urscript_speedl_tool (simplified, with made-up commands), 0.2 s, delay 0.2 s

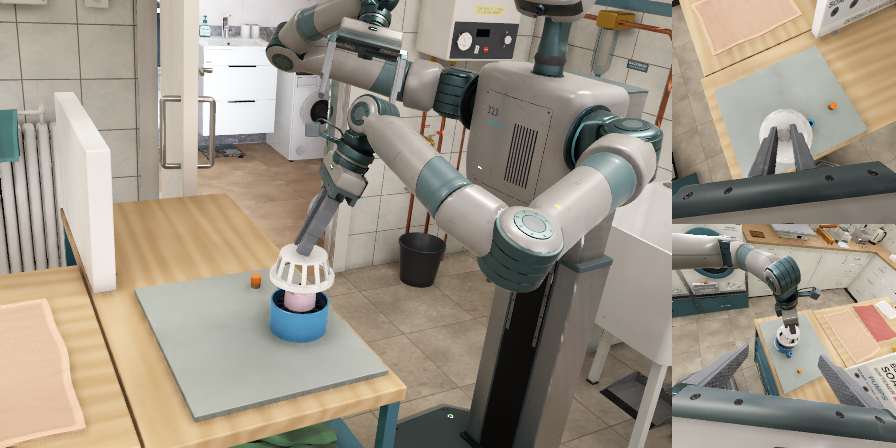R 69 295 1317, -13 73 -67, -99 -14 4, 128. L -11 517 1097, -39 92 -7, -18 0 98, 22. Camera 703, 4 39 92, 100 -9 0

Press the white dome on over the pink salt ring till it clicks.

right: speedl(in_tool([0.000, 0.000, 0.000, 0.00, 0.00, 0.00]), a=5)
right: rq_move(0)
left: speedl(in_tool([-0.018, 0.002, 0.092, -0.02, -0.14, -0.03]), a=5)
left: rq_move(255)
